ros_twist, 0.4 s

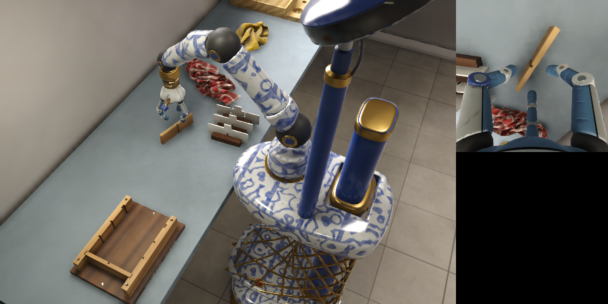R 535 -49 95, -1 1 -100, 96 -27 -2, 56, tips 0 -36 147, 31 18 146, -31 18 147. Base. Camera -184 900 1232, 30 -58 -76, -89 -46 -1

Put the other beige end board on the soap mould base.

twist: {linear: {x: 0.003, y: 0.010, z: -0.041}, angular: {x: 0.00, y: 0.00, z: 0.00}}
gripper: {position: 0.037}
thumb: {thumb_x: 0.000, thumb_y: 0.029, thumb_z: 0.002}
index: {index_x: -0.023, index_y: -0.015, index_z: 0.000}
middle: {middle_x: 0.025, middle_y: -0.015, middle_z: 0.000}
cmd_vel: {linear: {x: 0.000, y: 0.000}, angular: {z: 0.000}}
